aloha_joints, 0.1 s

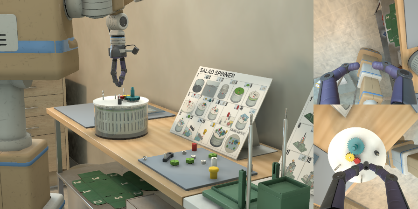R joints 103 25 -117 81 -72 16 -16, 446 -270 217, -3 -1 -100, -95 32 2, 9, tips 0 -12 146, 0 14 147. L joints 106 6 -120 63 -73 27 -105, 481 176 252, -2 1 -100, 32 -95 -2, 26, tips 0 22 130, 0 -21 130. Torso joints 635. Base. Camera -1320 -586 500, 97 9 -21, 9 -100 -1
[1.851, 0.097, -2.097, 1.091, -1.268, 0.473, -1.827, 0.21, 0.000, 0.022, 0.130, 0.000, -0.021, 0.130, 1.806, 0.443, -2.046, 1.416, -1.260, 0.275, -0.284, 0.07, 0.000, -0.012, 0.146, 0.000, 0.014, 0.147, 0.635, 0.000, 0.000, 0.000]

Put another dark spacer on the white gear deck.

[1.851, 0.098, -2.096, 1.092, -1.268, 0.473, -1.827, 0.21, 0.000, 0.022, 0.130, 0.000, -0.021, 0.130, 1.782, 0.206, -2.081, 1.157, -1.249, 0.378, -0.458, 0.00, 0.000, -0.006, 0.144, 0.000, 0.003, 0.143, 0.635, 0.000, 0.000, 0.000]
